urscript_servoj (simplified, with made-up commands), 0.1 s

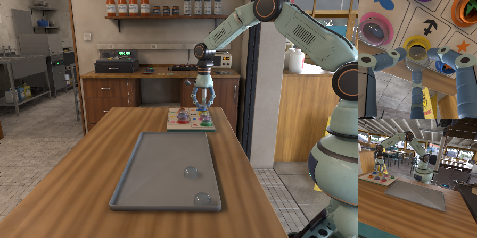R joints 22 40 78 3 55 46, 541 -228 65, 1 0 -100, 34 -94 1, 36, tips 0 -27 146, 22 13 145, -22 12 145. Torso joints 287. Base. Camera 177 991 389, 36 -89 -30, -93 -37 -1
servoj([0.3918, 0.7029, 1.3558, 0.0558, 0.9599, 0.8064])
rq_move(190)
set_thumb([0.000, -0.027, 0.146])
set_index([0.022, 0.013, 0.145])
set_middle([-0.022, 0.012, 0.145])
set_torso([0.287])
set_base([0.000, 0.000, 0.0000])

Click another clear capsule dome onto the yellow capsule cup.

servoj([0.3911, 0.7065, 1.3583, 0.0553, 0.9528, 0.8073])
rq_move(216)
set_thumb([0.000, -0.025, 0.145])
set_index([0.019, 0.011, 0.144])
set_middle([-0.018, 0.010, 0.144])
